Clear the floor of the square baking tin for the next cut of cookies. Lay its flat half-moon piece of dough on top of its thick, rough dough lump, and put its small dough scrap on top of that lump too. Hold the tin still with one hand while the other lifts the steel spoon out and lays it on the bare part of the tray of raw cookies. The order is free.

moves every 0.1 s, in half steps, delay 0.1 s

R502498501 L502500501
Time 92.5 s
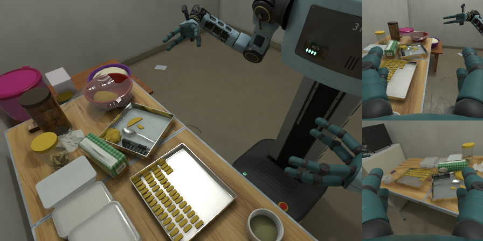C547 R496596448467507406409524534112t519434631i519566631m481566631r481434631e577621469 L559593317428507569569499572112t519566631i519434631m481434631r481566631e650627321

R502502501 L502504501
R502514501e500516500 L502514501e500516500
R502530501e500532500 L502530501e500532500
R502548499e501548498 L501548498e500546500
R501562498e503554497 L501562498e503552503
R501564498e503556497 L502564499e503554505
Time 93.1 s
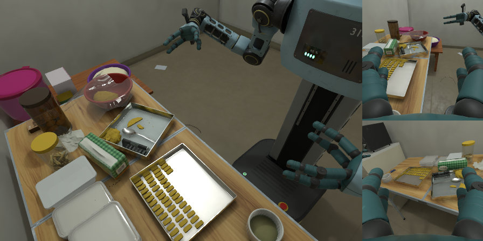C547 R496601448467507406409524534112t519434631i519566631m481566631r481434631e578627468 L559598317428507569569499572112t519566631i519434631m481434631r481566631e650633321

R502560501e501554498 L502560501e501554502
R502554501e500554500 L502554501e499554502
R502552501e500554500 L502552501e500554500
R502552501e500554500 L502552501e500554500
R502552501e500554500 L502552501e500554500
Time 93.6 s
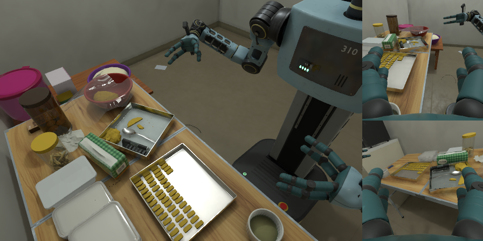C547 R496614448467507406409524534112t519434631i519566631m481566631r481434631e578638468 L559611317428507569569499572112t519566631i519434631m481434631r481566631e651644322

R502552501e500554500 L502552501e500554500
R502550501e499554502 L502552501e501554498
R502544501e499554504 L502546501e497554495
R500532500e496546505 L500534500e496546493
hold
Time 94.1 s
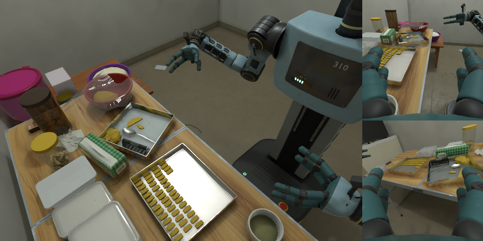C547 R496624448467507406409524534112t519434631i519566631m481566631r481434631e577649469 L559621317428507569569499572112t519566631i519434631m481434631r481566631e650655321

hold
R502502499 L502502499
hold
hold
R502500501
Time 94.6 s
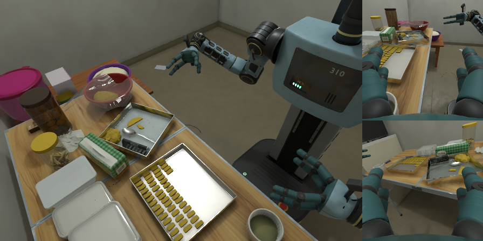C547 R496626448467507406409524534112t519434631i519566631m481566631r481434631e577651469 L559623316428507569569499572112t519566631i519434631m481434631r481566631e650657321

L502500501
Le521492483
Le549476457
Le570460434
Le576446426
Le575436423
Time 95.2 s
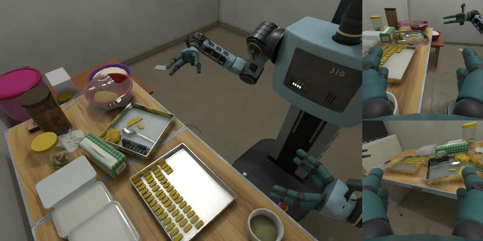C547 R496626448467507406409524534112t519434631i519566631m481566631r481434631e577651469 L559622317428507569569500572112t519566631i519434631m481434631r481566631e659651312

Le568428425
Le559422429
Re491508487 Le542434445
Re475518468
Re459528452
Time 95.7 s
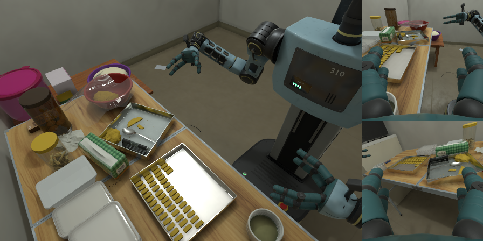C547 R496626448467507406409524534112t519434631i519566631m481566631r481434631e576652467 L559622317428507569569499572112t519566631i519434631m481434631r481566631e670638299

Re449530443
R499498496501500498500t500512500i500488500m500488500r500512500e450524447 L494500507t500495500i500505500m500505500r500495500
R494498490504504493500e463516461 L482500520
R488496482508508486500t500511500i500489500m500489500r500511500e479508478 L462502539500498500500t500495500i500505500m500505500r500495500
R481494472513512477500t500510499i500490499m500490499r500510499 L441502563t500495500i500505500m500505500r500495500
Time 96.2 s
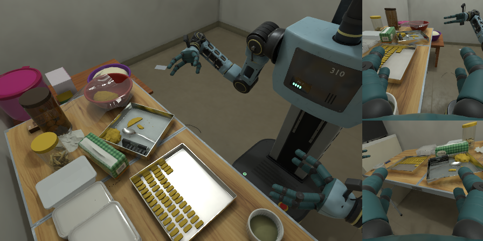C547 R495626447466509406410526535095t519445631i519556632m481556632r481444632e568656458 L558623318428507569569499572107t519561631i519438631m481438631r481562631e668638298

R475494462516516471500t500511500i500490500m500490500r500510500 L424502581500496500500t500495500i500505500m500505500r500495500
R472492457517518467500t500511500i500489500m500489500r500511500 L414502595500496500500t500495500i500505500m500505500r500495500
R471494455518520464500t500512500i500489500m500489500r500511500 L408504601498494499500t500496500i500504500m500504500r500496500
R471492455518520464500t500511500i500489500m500489500r500511500 L405504603498494499500t500496500i500504500m500504500r500496500
R470492457518522464500t500512500i500489500m500489500r500511500 L403502604498494501500t500496500i500504500m500504500r500496500
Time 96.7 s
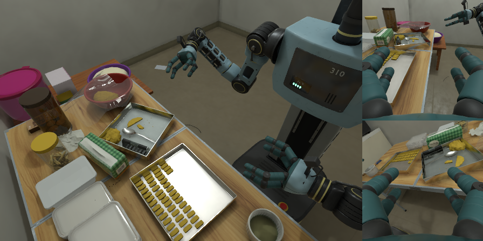C547 R489625439460528413422540549064t519461631i519541631m481541631r481459631e566655461 L541624335426508567567499574093t519554631i519445631m481445631r481555631e652643297

R470492457520522464500t500512500i500489500m500489500r500511500 L403502604499494502500t500496500i500504500m500504500r500496500
R472494457521522462500t500512500i500488500m500488500r500512500 L405502605500494500500t500496500i500504500m500504500r500496500
R472494457521520462500t500511500i500488500m500488500r500512500 L405502605500494500500t500496500i500504500m500504500r500496500
R472494457519520462500t500506500i500489500m500489500r500511500 L405502605498494499500t500496500i500504500m500504500r500496500e389518559
R472496457518520464500t500503500i500494500m500494500r500506500 L404502607t500495500i500504500m500504500r500496500e389516571
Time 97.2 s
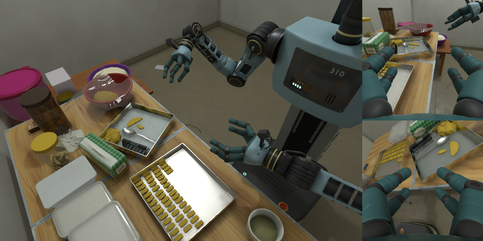C547 R483625430459551425443550565030t519479631i519525632m481525632r481475632e558649470 L520625356424507564564499576081t519548631i519450631m481450631r481550631e629647303

R474496458518520464500t500503499i500496499m500496499r500504499 L403502604498494499500t500495500i500504500m500504500r500496500
R474496458520520464500t500501500 L403504604498494499500t500495500i500504500m500504500r500496500
R472496457521522462500 L405504605498494499500t500495500i500505500m500505500r500496500
R469498454521522462500i500499500m500499500r500501500e415436522 L405504605498494499500t500495500r500496500
R465500447520522464500 L408508601500494500500t500495500i500505500m500505500r500495500
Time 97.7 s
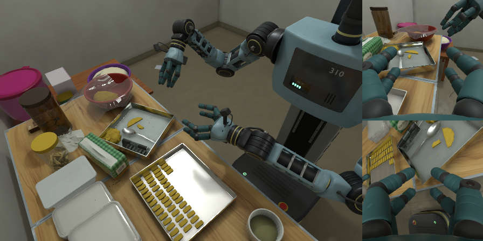C547 R477625422466571439468552579022t519481631i519520631m481520631r481480631e543639477 L499626378422508562562500578068t519541631i519456631m481456631r481544631e608647320

R461502439520520464500 L413516597500494500500t500495500i500505500m500505500
R456504434520520464500 L425528583500494500500t500495500i500505500m500505500r500495500e435464563
R456506434521520462500 L443542565498494499500t500495500i500505500m500505500r500495500e448464538
R457510436519522462500 L462550541t500495500i500505500m500505500r500495500
R458512443518524464500e422404468 L480552521t500495500i500505500m500505500r500495500
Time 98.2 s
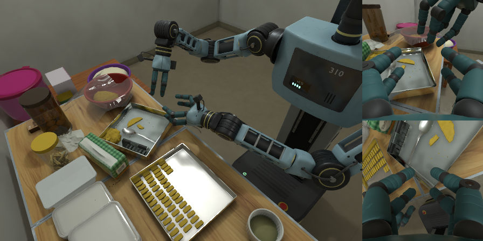C547 R468626408480587454493545589022t519481631i519519631m481519631r481481631e523618478 L483632395420508559559500580054t519533631i519463631m481463631r481538631e595640331

R456514450518524464500e428442439 L491540510t500495500i500505500m500505500r500495500
R457514453518524464500 L499524504t500495500i500505500m500505500r500495500
R460516450520522464500 Lt500495500i500505500m500505500r500495500
R465516447520520464500 Lt500494500i500505500m500505500r500495500
R469518448520520464500 Lt500494500i500505500m500505500r500495500
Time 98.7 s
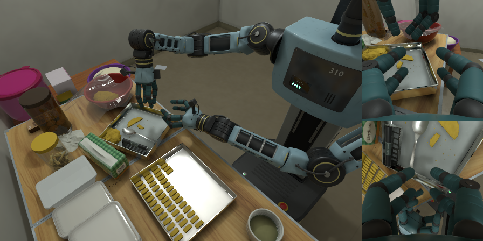C547 R459630398499595468519531593022t519481631i519519631m481519631r481481631e509612460 L481638397419509558559500581040t519526631i519469631m481469631r481531631e594639331

R471520453520520464500 Lt500494500i500505500m500505500r500494500
R474522458520520466500 Lt500494500i500506500m500506500r500494500
R479524463519518470500 Lt500494500i500506500m500506500r500494500
R480532468518516474500 Lt500494500i500506500m500506500r500494500
R482544468514512479500 Lt500494500i500506500m500506500r500494500
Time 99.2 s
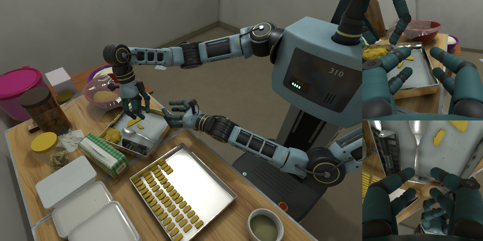C547 R453635390521596480537512592022t519481631i519519631m481519631r481481631e503607438 L481638397419509558559500581023t519516631i519477631m481477631r481523631e594639331

R485552473511510482500 Lt500494500i500506500m500506500r500494500
R491554481508508486500 Lt500494500i500506500m500506500r500494500
R496542491507506491500 Lt500494500i500506500m500506500r500494500
R501524496 Lt500494500i500506500m500506500r500494500
Li500506500m500506500r500494500
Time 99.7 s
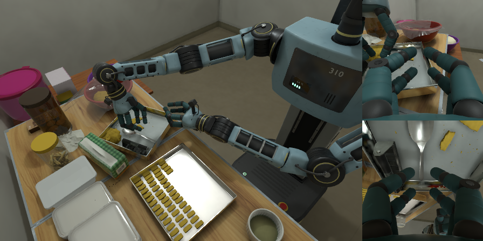C547 R450645386531594485543500590022t519481631i519519631m481519631r481481631e502603426 L481638397419509558559500581005t519507631i519486631m481486631r481515631e594639331

Li500506500m500506500r500494500
Li500506500m500506500r500494500
Li500506500m500506500r500494500
Lt500496498i500507497m500506497r500494497
Lt500497498i500505497m500504498r500496498
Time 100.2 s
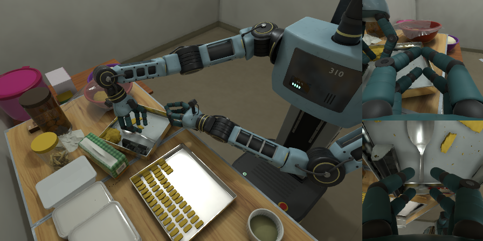C547 R450645385531594485544500590022t519481631i519519631m481519631r481481631e502603426 L481638397419509558559500581000t519505632i519492632m481493632r481507632e594639331

R506498502 L504498501m500503498r500497498
R506496500 L506496502t500496498i500506497m500504498r500495498
hold
hold
Lt500497499r500496498
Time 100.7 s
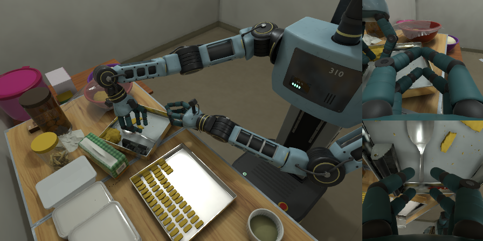C547 R451645385531594485544500590022t519481631i519519631m481519631r481481631e502603427 L481638397419509558559500581000t519504631i519492631m481494631r481506631e594640331

hold
Li500505498
R504502501 L502500499
R504516501 L502514499t500497498
R504534499 L502528499
R502548499 L502538499t500498498
R502552499 L502540499t500498499
R502544499 L501534498
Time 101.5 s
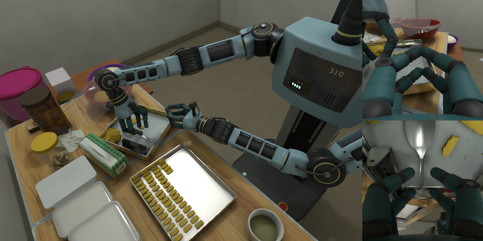C547 R450651385531594485544500590022t519481631i519519631m481519631r481481631e503606426 L481643397419509558559500581000t519505630i519492631m481494631r481506631e594639330

R504534499 L503528497
L503516497
R504508501 Li500504498
hold
Lr500496498
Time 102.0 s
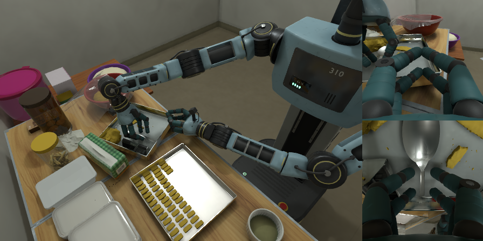C547 R451656385531594485544500590022t519481631i519519631m481519631r481481631e503607426 L481647397419508558559500581000t519505631i519492631m481494631r481507631e592636327

hold
Rt500499500 Lm500503498
Rt500505500i500495500m500495500r500505500 Lt500498499
R502498501
R502496499
Rt500505500i500495500m500495500r500505500
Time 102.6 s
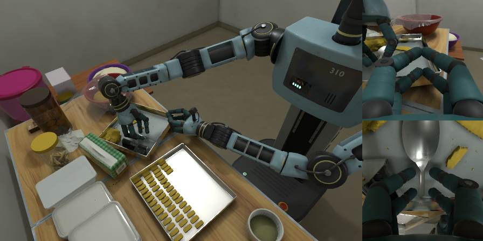C547 R450656385531594485544500590014t518485631i519516631m481515631r481485631e503607425 L481647397419508558559500581000t519505631i519492631m481494630r481507630e592636327

Rt500505500i500495500m500495500r500505500 Lr500497499
Rt500505500i500495500m500495500r500505500 Lm500503499
R504498501t500505500i500495500m500495500r500505500
Rt500505500i500495500m500495500r500505500
Rt500501500i500499500m500495500r500505500
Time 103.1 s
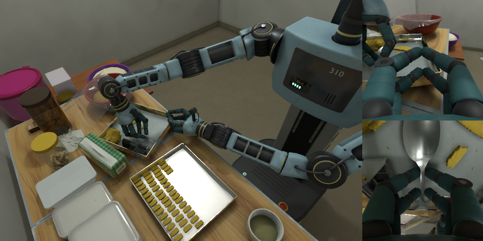C547 R450656385531594485544500590002t518492631i519509631m481509631r481491631e503607425 L481647397419508558559500581000t519505631i519492631m481494630r481507631e592636327

Rt500502499i500497499m500498499r500502499
Rt500505498i500493497m500494497r500506497
Rt500506498i500492497m500493497r500507497
Rt500504499i500494498m500495498r500505498
Ri500496498 Li500503498
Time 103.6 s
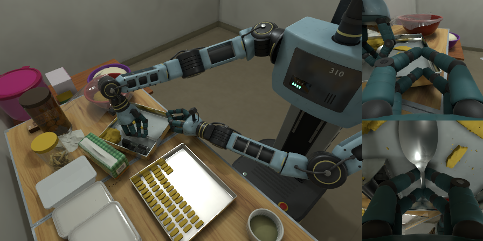C547 R451656385531594485544500590000t518495631i519506631m481506631r481494631e503607425 L481647397419508558559500581000t519505631i519492631m481494630r481507631e592636327

R502492501
R502484501
R504472501
R504460501
R504446499
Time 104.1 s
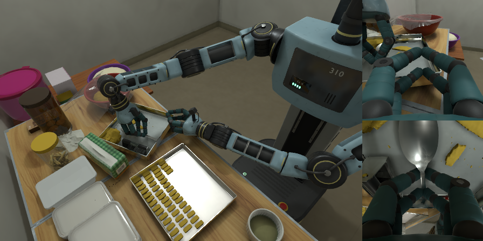C547 R450653385531594485544500590000t518495631i519507630m481506631r481494631e503606426 L481647397419508558559500581000t519505631i519492630m481494630r481507631e592636327

R504434499
R504432499
R504444501
R502460501
hold
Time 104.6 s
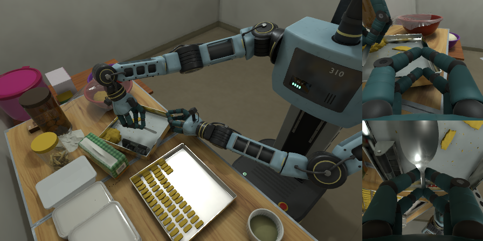C547 R451641385530594485544500590000t518495631i519507630m481506631r481494631e502601426 L481647397419508558559500581000t519505631i519492630m481494630r481507631e592636327

hold
R504496499
hold
hold
R504484501
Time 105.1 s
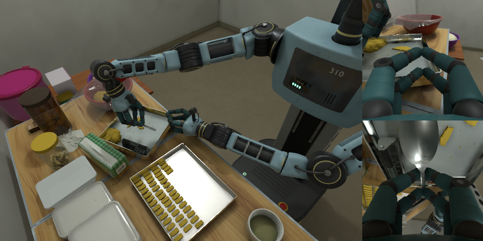C547 R451640385531594485544500590000t518495631i519507630m481506631r481494631e502600426 L481647397419508558559500581000t519505631i519492630m481494630r481507631e592636327

R505468497500502500500
R522452479500508500500e497490510
R545450458500514500500e498502524
R567466437500518500500e498512537
R584484421500520500500e500514537
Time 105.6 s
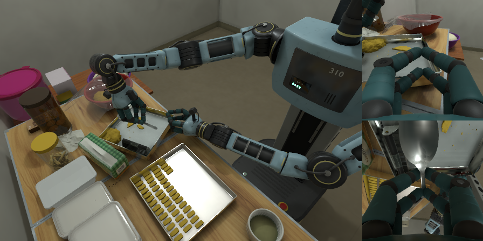C547 R456632379529594483549500587000t518495631i519507630m481506631r481494631e502600429 L481647397419508559559500581000t519505631i519492630m481494630r481507631e592636327

R595498412501520498500i500495498e500508529
R600504407499522496500t500503498i500494498m500494498r500506498e501510513
R603506406499522496500t500504498m500494497
R601506405499522498500i500493497m500493497r500507497
R601506405499522498500t500505498i500492497m500492497r500508497
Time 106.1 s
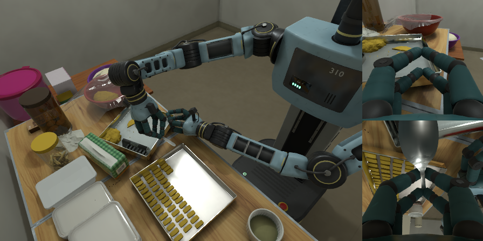C547 R475632361526594480562500579000t518495630i519506631m481506631r481494631e502603432 L481647397419508558559500581000t519505631i519492630m481494630r481507631e592636327

R598506407499522498500
R599506405499522498500i500493497
R598508407498524499500
R593518411498524499500r500508496
R584532419498524499500
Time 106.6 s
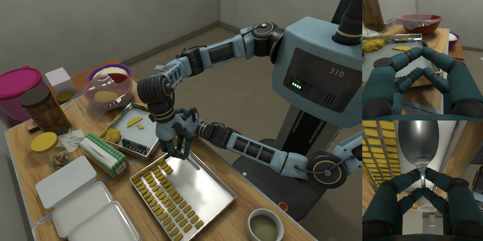C547 R494634341523594475574500568000t518496630i519506631m481506631r481494631e503606424 L481647397419508558559500581000t519505631i519492630m481494630r481507631e592636327

R567552436498518499500
R550564454498512499500 Li500504499
R530562473
R514552487498504499500
R505534495
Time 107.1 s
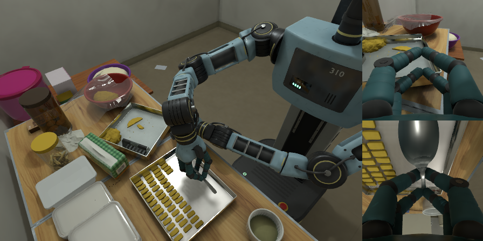C547 R503645332521594473579500561000t518496630i519506631m481506631r481494631e506612420 L481647397419508558559500581000t519505631i519492631m481494630r481507631e592636327

Rt500503499i500495498m500495498r500505498
Rt500502499i500496498r500504498
hold
hold
hold
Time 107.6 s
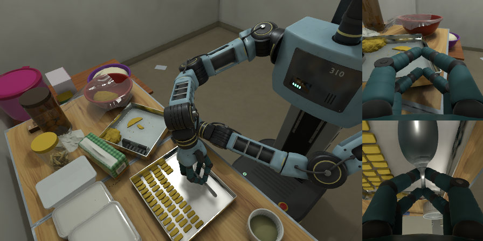C547 R504648332521594472580500560000t518495631i519506631m481506631r481493631e506613420 L481647397419508558559500581000t519505631i519492631m481494630r481507631e592636327

hold
hold
R500500500
hold
hold
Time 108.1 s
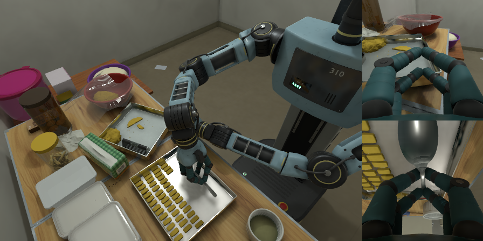C547 R503648332521594472580500560000t518495631i519506631m481506631r481493631e506613420 L481647397419508558559500581000t519505631i519492631m481494630r481507631e592636327

hold
R502510501
R502522501
R502532501
R500536500
R500532500
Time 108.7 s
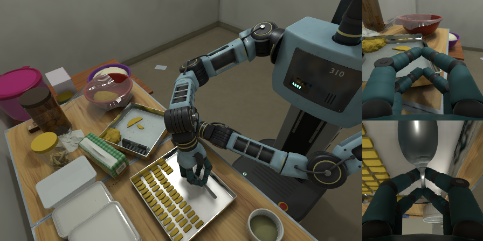C547 R503652332521594472580500561000t518495631i519506631m481506631r481493631e506614421 L481647397419508558559500581000t519505631i519492631m481494630r481507631e592636327

R502526501
R502516501
hold
hold
Lt500499499
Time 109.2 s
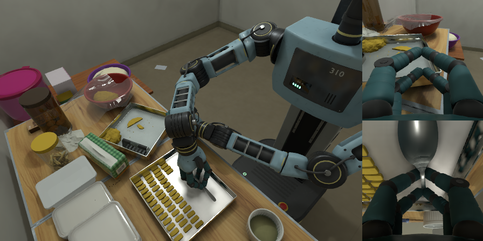C547 R503656332521594472580500560000t518495631i519506631m481506631r481493631e507616421 L481647397419508558559500581000t519505631i519492631m481494630r481507631e592636327

hold
hold
Rr500505498 Lt500498499
Rt500503499
hold
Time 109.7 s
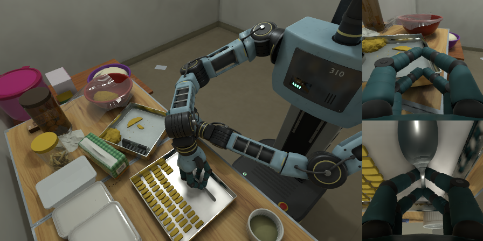C547 R503656332521594472580500560000t518495631i519506631m481506631r481493631e507616421 L481647397419508558559500581000t519505630i519492631m481494630r481507631e592636327

Rt500498500i500500499m500500499r500500499 Lt500504501i500497500m500497500r500502500
Rt500488500i500511500m500511500r500489500 Lt500517501i500485501m500485501r500514501
Rt500480500i500518500m500519500r500482500 Lt500525501i500477501m500477501r500523501
Rt500482500i500518500m500519500r500482500 Lt500522500i500479500m500476501r500524500
Ri500512500r500488500 Lm500480500r500520500
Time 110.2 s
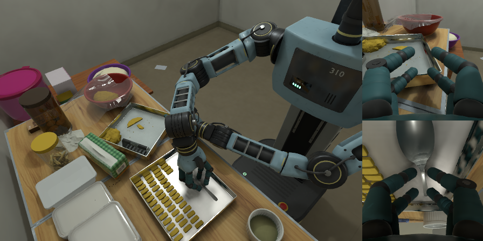C547 R503656332521594472580500560027t518478631i519521631m481521631r481479631e507616421 L481647397419508558559500581038t519528632i519474632m481477631r481524631e592636327

Rm500506500 Lt500504499m500485499r500514498
Li500498500m500489499r500509499
hold
Li500501500r500497501
Lt500499500m500498500r500494501
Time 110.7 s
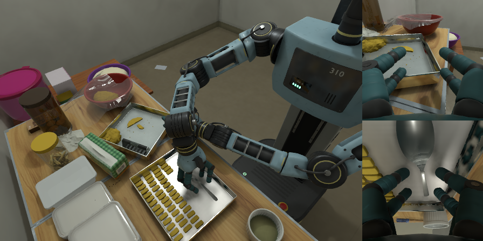C547 R503656332521594472580500560037t518473631i519526631m481526631r481474631e507616421 L481647397419509558559501581047t519532631i519468631m481464630r481537630e592636327

Lm500499501r500494501
Lm500500501
Lm500501501r500497500
R502498501 Lm500502501
R502484501 Lm500502501r500496500
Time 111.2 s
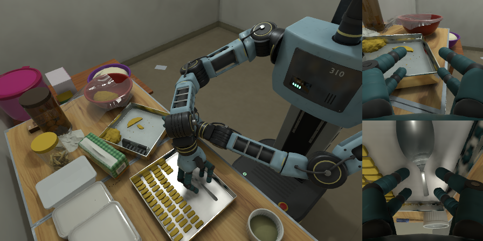C547 R503656332521594472580500560037t518473631i519526631m481526631r481474631e507616421 L481647397419509558559501581046t519531631i519469631m481465631r481533631e592636327

R502464501502498501500 Lm500503501
R499432502501494502500 Lm500503500
R494406507501490502500 Lm500504500r500495499
R482400520501484504500 Lr500494499
R469410537500476506500 Lm500504499
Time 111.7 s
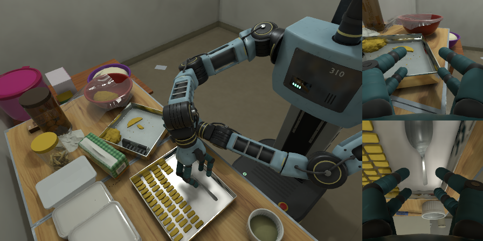C547 R502642333521594474577501564037t518473631i519526631m481526631r481474631e505610420 L481647397419509558559501581046t519531631i519469631m481467632r481533631e592636327

R457436552502466509500 Lm500504499r500493499
R448458562502458509500 Lm500505499
R439478572502454509500 Lr500492499
R435492580503454511500
R432498583503454511500
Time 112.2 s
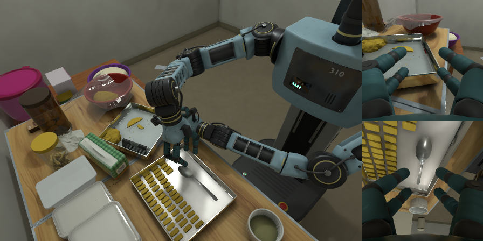C547 R491634346521596480556505583037t518473631i519526631m481526631r481474631e503604426 L481647397419509559559501581046t519531631i519469631m481469631r481533631e592636327

R429502584503454513500 Lm500504500r500492499
R429502584503454513500 Lr500491499
R429502586503454513500
R429500586503452511500 Lr500491498
R429500586503452511500 Lr500490498
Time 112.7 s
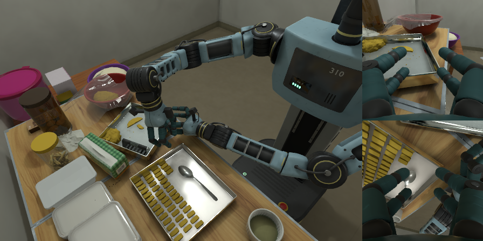C547 R476634364518598488525507597037t518473631i519526631m481526631r481474631e502602435 L481647397419509559559501581046t519531631i519469631m481470631r481532631e592636327

R429500584503452511500
R431500585503454513500
R431502585503454513500 L504488499
R431500585503454513500 L507474498
R429500586503454513500 L514452495r500497500
